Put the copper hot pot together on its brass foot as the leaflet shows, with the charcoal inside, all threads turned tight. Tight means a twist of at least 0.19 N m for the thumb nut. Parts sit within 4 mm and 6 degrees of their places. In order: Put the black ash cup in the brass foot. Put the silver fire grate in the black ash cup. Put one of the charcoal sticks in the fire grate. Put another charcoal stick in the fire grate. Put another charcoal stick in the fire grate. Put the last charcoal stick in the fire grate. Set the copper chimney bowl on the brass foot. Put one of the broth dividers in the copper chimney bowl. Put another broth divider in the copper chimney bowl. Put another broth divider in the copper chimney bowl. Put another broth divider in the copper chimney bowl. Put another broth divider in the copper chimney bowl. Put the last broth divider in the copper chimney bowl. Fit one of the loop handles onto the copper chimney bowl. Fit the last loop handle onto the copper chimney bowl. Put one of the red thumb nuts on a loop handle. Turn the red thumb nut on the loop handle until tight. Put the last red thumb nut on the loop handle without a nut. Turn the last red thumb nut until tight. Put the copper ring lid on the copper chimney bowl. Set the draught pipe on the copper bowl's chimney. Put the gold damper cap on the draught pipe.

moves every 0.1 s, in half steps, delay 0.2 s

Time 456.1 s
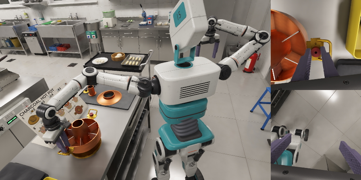C534 R621631535500600500597500524128e683588500 L394674386500600501475501403025e428603453

L500500500500610500500
L500500500499610502500
L500500500499610502500
L500500500500610500500
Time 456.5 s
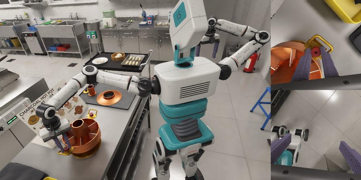C534 R621631535500600500597500524128e683588500 L394674386501600501412501453025e429601452

L500500500500610500500
L500500500500610500500
L500500500500610500500
L500500500500610500500
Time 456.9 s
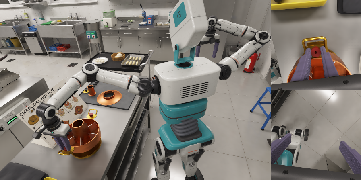C534 R621631535500600500597500524128e683588500 L394674386501600500406501533025e430598452

L500500500500610500500
L500500500500610500500
L500500500500610500500
L500500500500612500500
